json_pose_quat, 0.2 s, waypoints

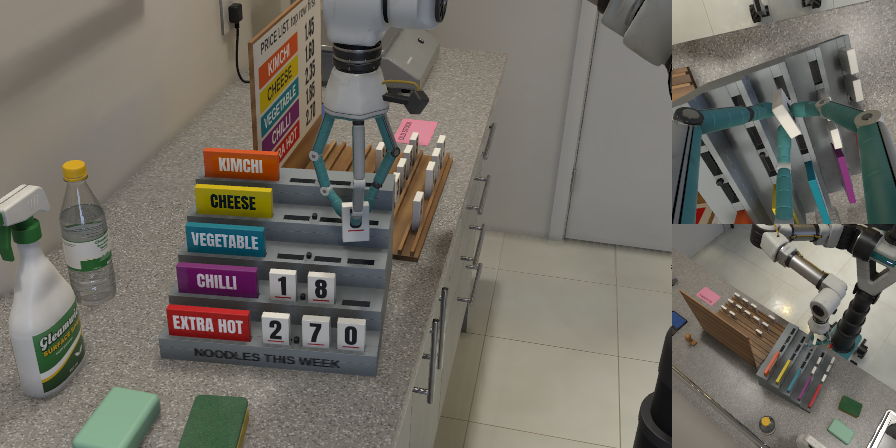R 461 -56 175, 0 0 -100, 66 75 0, 16, tips 0 -15 198, 12 7 199, -13 8 199. Base. Camera 227 921 728, 22 -84 -49, -97 -26 0
{"arm": {"position": [0.461, -0.056, 0.175], "rotation": [0.003, 0.354, 0.935, -0.001], "gripper": 0.016, "thumb": [0.000, -0.015, 0.198], "index": [0.012, 0.007, 0.199], "middle": [-0.013, 0.008, 0.199]}, "base": [0.000, 0.000, 0.000]}

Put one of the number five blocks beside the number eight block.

{"arm": {"position": [0.450, -0.021, 0.144], "rotation": [0.001, 0.426, 0.905, 0.003], "gripper": 0.002, "thumb": [0.000, -0.013, 0.198], "index": [0.005, 0.002, 0.197], "middle": [-0.009, 0.008, 0.199]}, "base": [0.000, -0.001, 0.000]}
